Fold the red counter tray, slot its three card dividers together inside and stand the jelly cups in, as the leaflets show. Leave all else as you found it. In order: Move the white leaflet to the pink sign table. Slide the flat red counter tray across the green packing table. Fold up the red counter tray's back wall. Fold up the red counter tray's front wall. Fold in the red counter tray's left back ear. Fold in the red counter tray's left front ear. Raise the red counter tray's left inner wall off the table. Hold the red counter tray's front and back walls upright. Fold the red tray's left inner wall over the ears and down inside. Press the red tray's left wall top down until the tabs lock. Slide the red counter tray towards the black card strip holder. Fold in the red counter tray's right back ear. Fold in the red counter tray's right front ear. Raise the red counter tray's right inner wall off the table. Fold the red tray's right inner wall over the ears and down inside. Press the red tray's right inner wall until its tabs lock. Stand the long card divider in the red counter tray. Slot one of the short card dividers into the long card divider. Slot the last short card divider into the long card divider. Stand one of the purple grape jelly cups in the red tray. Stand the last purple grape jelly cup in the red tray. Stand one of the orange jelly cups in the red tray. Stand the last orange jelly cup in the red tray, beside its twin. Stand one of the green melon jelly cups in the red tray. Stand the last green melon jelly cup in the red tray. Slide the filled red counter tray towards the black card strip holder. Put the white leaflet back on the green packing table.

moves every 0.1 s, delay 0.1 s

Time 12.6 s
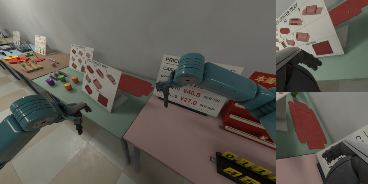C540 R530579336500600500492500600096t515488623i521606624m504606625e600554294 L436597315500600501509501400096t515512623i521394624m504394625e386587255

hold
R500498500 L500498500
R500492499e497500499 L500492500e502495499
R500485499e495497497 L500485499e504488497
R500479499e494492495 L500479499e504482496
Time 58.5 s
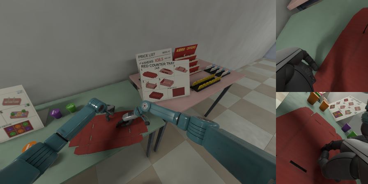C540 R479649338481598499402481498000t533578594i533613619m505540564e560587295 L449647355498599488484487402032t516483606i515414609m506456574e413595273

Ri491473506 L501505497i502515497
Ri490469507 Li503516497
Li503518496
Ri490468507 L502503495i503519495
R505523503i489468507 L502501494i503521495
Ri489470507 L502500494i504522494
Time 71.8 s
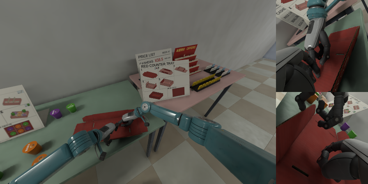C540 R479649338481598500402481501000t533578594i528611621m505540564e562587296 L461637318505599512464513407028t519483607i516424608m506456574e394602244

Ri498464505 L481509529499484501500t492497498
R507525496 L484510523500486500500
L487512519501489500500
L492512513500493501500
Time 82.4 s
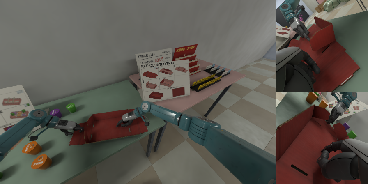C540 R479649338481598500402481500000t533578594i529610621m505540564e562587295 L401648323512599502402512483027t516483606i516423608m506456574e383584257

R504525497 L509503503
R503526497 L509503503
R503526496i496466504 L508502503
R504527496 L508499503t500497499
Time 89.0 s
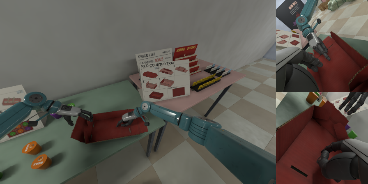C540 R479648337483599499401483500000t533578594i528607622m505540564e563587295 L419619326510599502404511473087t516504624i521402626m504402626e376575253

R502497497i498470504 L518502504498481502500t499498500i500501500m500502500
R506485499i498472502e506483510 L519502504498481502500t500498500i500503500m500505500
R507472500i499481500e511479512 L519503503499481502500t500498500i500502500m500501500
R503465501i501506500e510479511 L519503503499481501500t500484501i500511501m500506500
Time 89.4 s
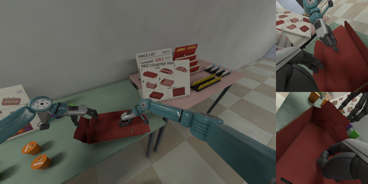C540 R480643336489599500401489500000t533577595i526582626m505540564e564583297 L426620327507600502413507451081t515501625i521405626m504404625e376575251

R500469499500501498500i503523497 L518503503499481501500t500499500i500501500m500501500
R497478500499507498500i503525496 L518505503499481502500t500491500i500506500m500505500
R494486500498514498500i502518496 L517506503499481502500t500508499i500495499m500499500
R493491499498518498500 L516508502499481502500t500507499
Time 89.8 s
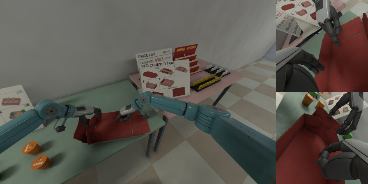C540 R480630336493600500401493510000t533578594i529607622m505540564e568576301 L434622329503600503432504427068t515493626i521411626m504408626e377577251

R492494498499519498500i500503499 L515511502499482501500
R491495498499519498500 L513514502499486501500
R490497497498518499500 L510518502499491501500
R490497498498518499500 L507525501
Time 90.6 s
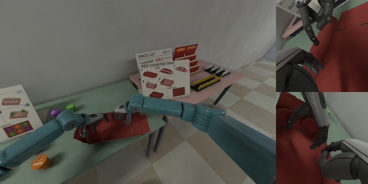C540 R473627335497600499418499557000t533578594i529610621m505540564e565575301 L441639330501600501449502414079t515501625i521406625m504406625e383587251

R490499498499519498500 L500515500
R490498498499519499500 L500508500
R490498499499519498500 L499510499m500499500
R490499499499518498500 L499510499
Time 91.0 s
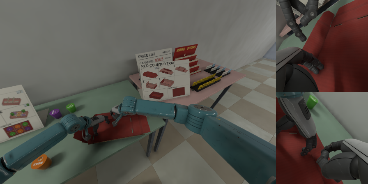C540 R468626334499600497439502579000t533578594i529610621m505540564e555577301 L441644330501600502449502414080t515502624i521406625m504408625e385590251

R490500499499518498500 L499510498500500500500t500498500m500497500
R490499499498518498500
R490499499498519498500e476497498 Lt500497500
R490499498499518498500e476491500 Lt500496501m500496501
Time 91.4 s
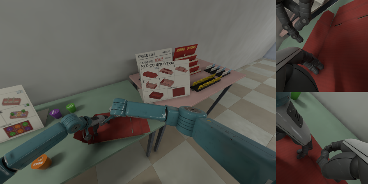C540 R464625333500600494462506592000t533578594i529610621m505540564e546577300 L441644331501600502449502414081t515503624i521406625m504408625e385590251

R491498499499517498500e477488500
R494498500499511498500e485492500 Lm500495501
Re494497500 Lt500495501
Lm500495501
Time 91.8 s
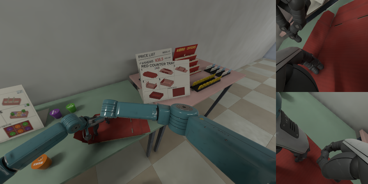C540 R462625333502600493478508597000t533578594i529610621m505540564e539574300 L441644331501600502449502414080t515502624i521406625m504407625e385590251

hold
Lm500494501
Lt500495500
Lm500494500
R499502503 Lt500494500
hold
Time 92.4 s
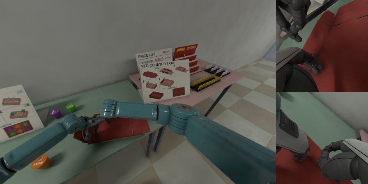C540 R462625333502600493478507597000t533578594i529610621m505540564e539574300 L441644330501600502449502414081t515502624i521406625m504405625e385590251

hold
hold
Rt500498503i500501499m500500501 Lt500494501
Rt500480520i498507496m500502513 Lm499496501
Rt496441532i495514491m500521540
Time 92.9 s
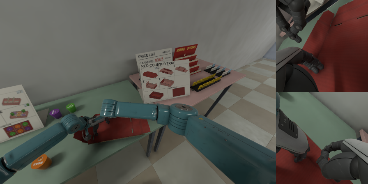C540 R462625333502600493478508597000t533573601i528612620m505540568e539574300 L441644330501600502449502414081t515502624i521406625m504405625e385590251

Rt487406517i493516488m499560548 Lt501493502
Rt484413496i495513490m499579530
Rt489443482m499563505
Rt495473484m499532494
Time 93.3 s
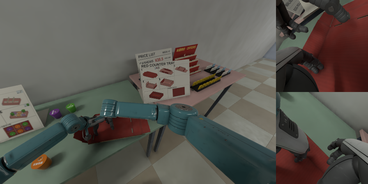C540 R462625333502600493478508597096t518474615i522629608m504615615e539574300 L441644330501600502449502414081t515502625i521406625m504405626e385589251

Rm500516493 Lt501492500m500497500
Rt499496496m500508496
Rt500499497 Lt500496500i500501500m500499500
Rt498500498 Lt500491501i500505500m500504500
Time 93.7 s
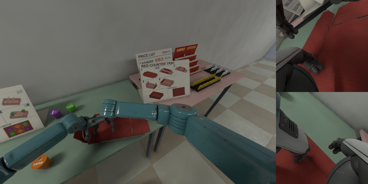C540 R462625333502600493478507597096t517464607i522630607m504630608e539574300 L441644330501600502449502414081t515502624i521406625m504404625e385590251

Ri501495505m500495506 Lt500489501i500506500m500505500
Lt500491501i500503500m500504500
Ri500495505m500497505 Lt500492501i500499500m500503500
Ri500495505m500502502 Lt500494501m500502501
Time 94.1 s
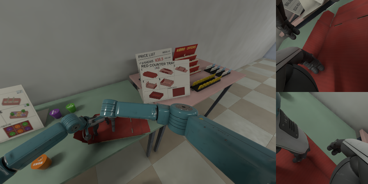C540 R462625333502600493478508597096t515464606i522625612m504626614e539574300 L441644330501600502449502414079t515502624i521411625m504406625e385590251

Ri500494505m500504500 Lt500495501i500497501m500501501
Ri500494505m500505500 Li500497500
Ri499494504m500505499 Lt500496501
Ri499494504m500505499 Lt500495501
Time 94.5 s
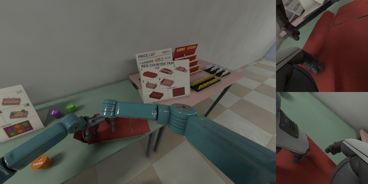C540 R462625333502600493478508597096t515464606i522618618m504632614e539574300 L441644331501600502449502414080t515503624i521408626m504406625e385590251

Ri499494503m500505498
Ri500494503m500505498
Ri500492504m500505498
Rm500504498
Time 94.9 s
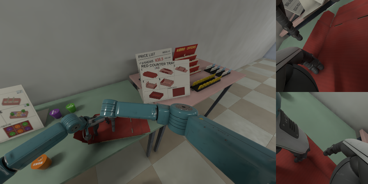C540 R462625333502600493478508597096t515464606i521610622m504638612e539574300 L441644331501600502449502414081t515503624i521408625m504407625e385590251

Rm500504498
R500503502m500504498
R504513505498500500500m500504499e503497502
R508524507496500499500m500504498e504498502
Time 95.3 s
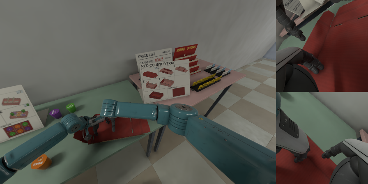C540 R462627334502600492477509597096t515464606i521604625m504644609e539574300 L441644331501600502449502414080t515503624i521407625m504406625e385590251

R507528508494500499500m500504497e500503499
R504527503493500499500m500505496e496507496 Lt500494500i500501500
R502516494496500499500
R503506485m500504497
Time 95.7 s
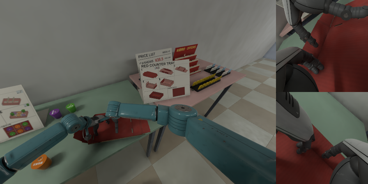C540 R465636335503599484478516596096t515464606i521604625m504649605e539575300 L441644331501600502449502414080t515503624i521408625m504406625e385590251

R504502481m501502498 Lt500495501i500499500
R504503481501500500500m502500501 Lt500496501
R502509487507500501500
R501515494513500503500m502495507e508516493
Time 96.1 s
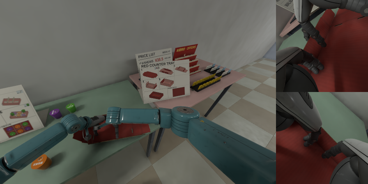C540 R466638327503599490478511597096t515464606i521604625m505657597e543578299 L441644331501600502449502414081t515503624i521407625m504407625e385590251

R499513500m501491511e504513494 Lt500496501i500499500
R499507505m500489513 L498507498m500499500
R499508510498500499500m500493508 L498493498t501497500
R499509510m500498503 L498477499t501497500m501501500
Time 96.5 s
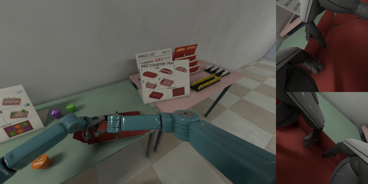C540 R465638329500600496477504597096t515462604i521604625m504653602e543580298 L441643330500600501449501414079t515500625i521407626m504405625e385589251

R499510508497500499500m500504494 L497464501t500501500i500499500m501500500
R500512507496500499500m501505494 L495463500500501500500
Rm502505493 L493472500500504500500t500501500
hold
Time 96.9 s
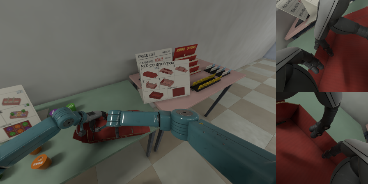C540 R465639331501600491477509597096t514462604i521604625m503659595e542579298 L439630330501600502448502414080t515501624i521406626m505406625e382585252

Rm501495507 L498498501m499500500
Rm501492511
R500501501500500500500m501490513
Rm501488514
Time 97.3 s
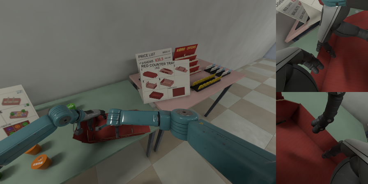C540 R465639331502599489477511597096t514463605i521604625m504658596e542579298 L439628329501600502446502416080t515500624i521406626m504406625e380583252

Rm501488514
Rm501488513
hold
hold
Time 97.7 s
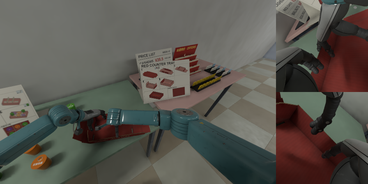C540 R465638331501600491477509597096t515463606i521604625m504653603e542579298 L438628329501600502446502416080t515500624i521406626m504406625e380583252

hold
R502511498499500499500 L494492498500506500500
R502516497500500499500 L488483497501512499500
R503516497m500501498 L484478497501515498500
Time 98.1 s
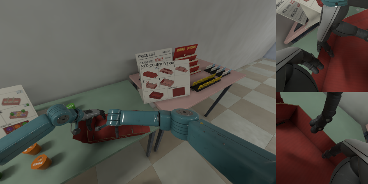C540 R465639331501600492477508597096t515463605i521604625m504653602e542579298 L436625329501600503439503420080t515500624i521406626m504406625e378580251

Rm500501498 L484479497500515498500
Rm501499501 L482478498501516499500
R502513501m502494507 L481480497501516499500
Rm502491511 L488487499500510499500
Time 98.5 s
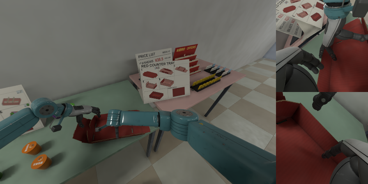C540 R465639330502599490477510597096t515462604i521604625m504658595e542580298 L429615327504600504423505436080t515501624i521406626m504406625e373573250

Rm503492511 L495496501
L500501502500501500500
hold
hold
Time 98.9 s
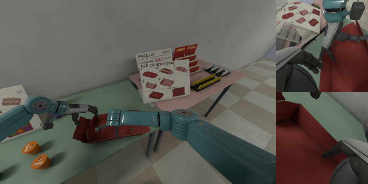C540 R465639331502600491477509597096t515462604i521604625m505658596e542580298 L428614327504600504421506439080t515501624i521406626m504406625e373572250

L499501501
Rt490508508m499492510
Rt491509509
hold
Rt494508507
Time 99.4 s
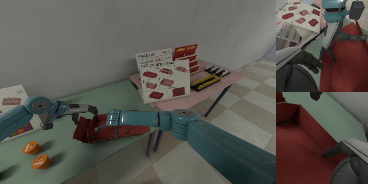C540 R464639330502599490478510597096t511463607i521604625m502658597e541580298 L428614327504600504421506439080t515501624i521406626m504406625e373572250

hold
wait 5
R504514504
R503513507
R503513508
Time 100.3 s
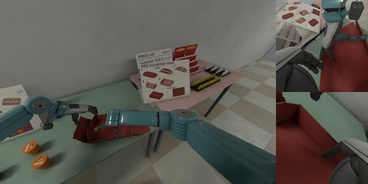C540 R464639331502599489478511597096t511463607i521604625m502658597e541579298 L428614327504600504421506439080t515501624i521406626m504406625e373572250

R503513508
R503513508
R503513507
hold
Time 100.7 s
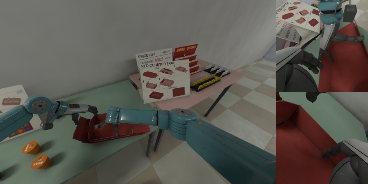C540 R464638333502599488478512597096t511463607i521604625m503655600e540578298 L428614327504600504421506439080t515501624i521406626m504406625e373572250

R504513503m501494507
Rm500494507
Rm500493508
hold
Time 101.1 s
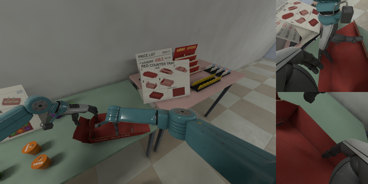C540 R464638333502599488478512597096t511464607i521604625m502655601e540578298 L428614327504600504421506439080t515501624i521406626m504406625e373572250

Rm502492509
Rm502490510
hold
hold
